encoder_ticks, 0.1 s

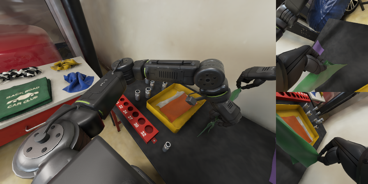R joints 104 37 -90 75 108 -61 -45, 640 -139 250, 33 -8 -94, 25 97 0, 0, tips 12 33 104, 14 46 105, 6 38 54, -9 36 48, -18 35 44. L joints 90 22 -77 107 94 -63 -25, 428 -84 198, 26 -7 -96, 26 97 0, 0, tips 12 -31 104, 14 -44 104, 6 -38 53, -9 -36 47, -18 -35 42. Torso joints 591. Base. Head 36 44. Camera 121 47 515, 58 43 -69, 59 -81 0
3227,2473,1028,2899,3277,1357,1531,0,12,33,104,14,46,105,6,38,54,-9,36,48,-18,35,44,3070,2300,1177,3268,3115,1330,1767,0,12,-31,104,14,-44,104,6,-38,53,-9,-36,47,-18,-35,42,591,0,0,2048,2459,2544

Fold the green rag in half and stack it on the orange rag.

3227,2473,1028,2899,3277,1357,1531,0,13,38,102,15,41,103,6,38,55,-9,36,48,-18,34,44,3070,2300,1177,3268,3115,1330,1768,0,14,-43,100,16,-33,99,6,-38,53,-9,-36,47,-18,-35,42,591,0,0,2048,2460,2544
